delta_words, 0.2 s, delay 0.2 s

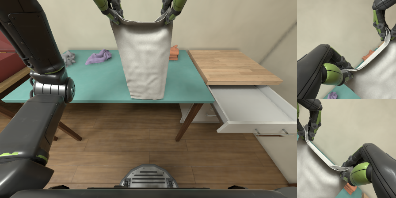R 52 56 376, -25 81 54, -34 -59 73, 0, tips 16 38 125, 21 50 126, 4 49 126, -13 47 121, -28 90 109. L -91 56 379, 25 81 53, -33 59 -74, 0, tips 15 -38 125, 23 -50 126, 4 -50 127, -12 -47 122, -28 -90 109. Base. Head 0 48. Camera 1249, 0 74 67, 100 0 0

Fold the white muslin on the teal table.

R right 2 down 28 near 29 tipaway 0t501519493i498487495m500493496r500501500l500500500 L right 1 down 28 near 31 tipaway 0 open 1t501478492i497513495m501508496r500499500l501500500 B500500500
